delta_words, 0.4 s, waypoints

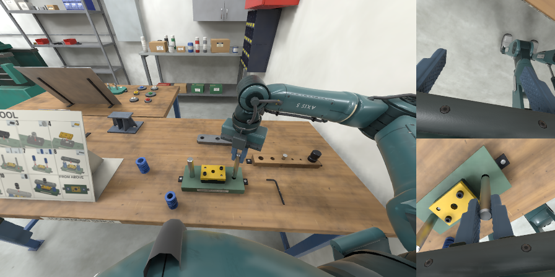R 95 332 288, 0 100 0, 89 0 -45, 15. L -433 340 68, 0 100 0, 98 0 22, 97. Base. Head -13 41. Camera 474, 0 66 75, 100 0 0

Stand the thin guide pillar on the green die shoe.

R down 2 away 1 tipaway 0 close 8 L right 0 tipaway 0 B500500500 E500500
